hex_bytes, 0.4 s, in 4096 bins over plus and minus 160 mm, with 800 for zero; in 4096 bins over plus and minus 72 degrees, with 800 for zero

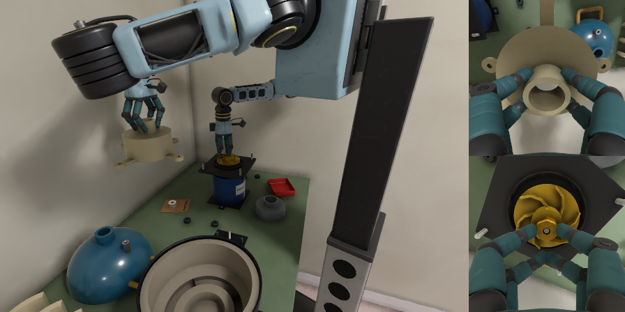R -45 372 889, 0 100 0, 22 0 -97, 19, tips 18 -18 129, 19 17 130, -19 4 125, -19 -5 125. L -262 198 679, 0 100 0, -46 0 -89, 30, tips 18 23 130, 19 -23 130, -19 -24 130, -19 24 130. Base. Camera 594, 0 40 91, 100 1 0

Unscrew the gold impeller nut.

80C8547FD7FE8015DEE8A80067D8D3800A2099380097492480068A925800800800800800800DEA8008008008007F4800800800800800800800800800800
